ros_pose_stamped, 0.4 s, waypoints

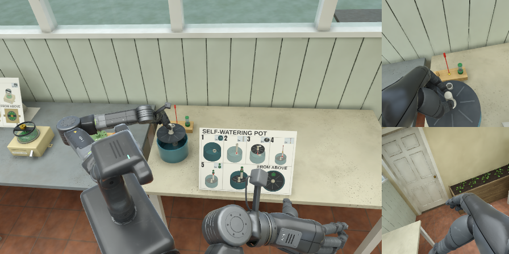R 321 -310 595, 78 26 -56, 36 -93 7, 96, tips 15 -12 123, 21 106 124, 4 106 125, -13 107 122, -28 104 102. L 373 513 193, 37 -18 -91, -40 -92 2, 6, tips 16 -30 124, 16 -59 126, 7 -45 65, -10 -42 58, -22 -41 53. Base. Camera -38 -465 1173, 35 64 -69, 85 -53 -6
right_pose: {position: {x: 0.3210, y: -0.3104, z: 0.5952}, orientation: {x: -0.866, y: -0.178, z: -0.464, w: 0.055}}
right_gripper: {position: 0.0960}
right_thumb: {thumb_x: 0.0149, thumb_y: -0.0120, thumb_z: 0.1231}
right_index: {index_x: 0.0211, index_y: 0.1056, index_z: 0.1242}
right_middle: {middle_x: 0.0039, middle_y: 0.1063, middle_z: 0.1253}
right_ring: {ring_x: -0.0126, ring_y: 0.1067, ring_z: 0.1216}
right_little: {little_x: -0.0282, little_y: 0.1044, little_z: 0.1022}
left_pose: {position: {x: 0.3731, y: 0.5131, z: 0.1926}, orientation: {x: 0.958, y: -0.196, z: 0.204, w: 0.054}}
left_gripper: {position: 0.0064}
left_thumb: {thumb_x: 0.0157, thumb_y: -0.0302, thumb_z: 0.1243}
left_index: {index_x: 0.0159, index_y: -0.0586, index_z: 0.1261}
left_middle: {middle_x: 0.0066, middle_y: -0.0446, middle_z: 0.0655}
left_ring: {ring_x: -0.0098, ring_y: -0.0422, ring_z: 0.0582}
left_little: {little_x: -0.0216, little_y: -0.0412, little_z: 0.0527}
base: {forward: 0.0000, left: 0.0000, turn_left: 0.000}

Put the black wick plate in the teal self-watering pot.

right_pose: {position: {x: 0.3210, y: -0.3105, z: 0.5952}, orientation: {x: -0.866, y: -0.177, z: -0.464, w: 0.055}}
left_pose: {position: {x: 0.3728, y: 0.5111, z: 0.1360}, orientation: {x: 0.959, y: -0.183, z: 0.216, w: 0.032}}
left_gripper: {position: 0.0000}
left_thumb: {thumb_x: 0.0161, thumb_y: -0.0380, thumb_z: 0.1222}
left_index: {index_x: 0.0170, index_y: -0.0514, index_z: 0.1239}
left_middle: {middle_x: 0.0065, middle_y: -0.0446, middle_z: 0.0654}
left_ring: {ring_x: -0.0099, ring_y: -0.0424, ring_z: 0.0581}
left_little: {little_x: -0.0213, little_y: -0.0412, little_z: 0.0527}
